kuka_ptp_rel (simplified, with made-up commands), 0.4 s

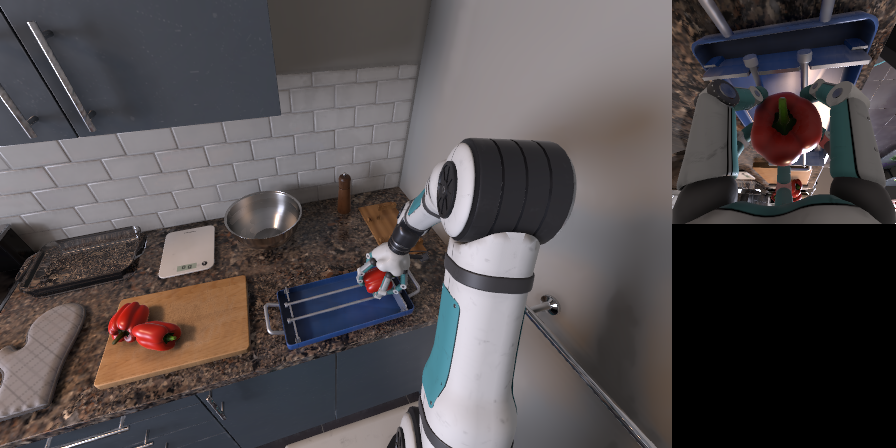R joints 21 20 119 23 45 -159, 500 -98 985, 7 27 -96, -51 84 20, 68, tips 0 -43 147, 41 -13 146, 24 32 146, -26 35 147, -38 -13 146. Torso joints 723. Base. Head -16 41. Camera 23 163 1678, 72 -21 -66, -28 -96 0

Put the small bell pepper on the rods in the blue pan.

PTP_REL {A1 0.21, A2 -0.61, A3 -0.07, A4 -0.28, A5 0.68, A6 0.18}
GRIP(71.0)
SET_thumb({thumb_x 0.0, thumb_y -9.5, thumb_z 2.4})
SET_index({index_x 11.6, index_y -0.3, index_z 2.6})
SET_middle({middle_x 6.2, middle_y 7.7, middle_z 2.5})
SET_ring({ring_x -7.2, ring_y 10.8, ring_z 3.3})
SET_little({little_x -11.2, little_y -3.2, little_z 2.9})
